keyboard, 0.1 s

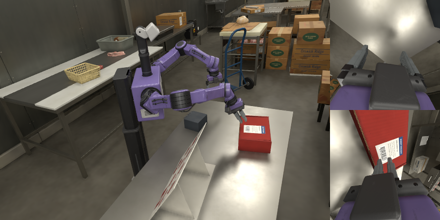R 359 744 1121, 47 87 -16, 83 -49 -27, 16. L 277 720 1486, 10 99 0, -99 10 -6, 94. Base. Camera 883, -6 49 87, 99 12 0

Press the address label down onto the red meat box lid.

R> d18 f1 s6 i1 j3
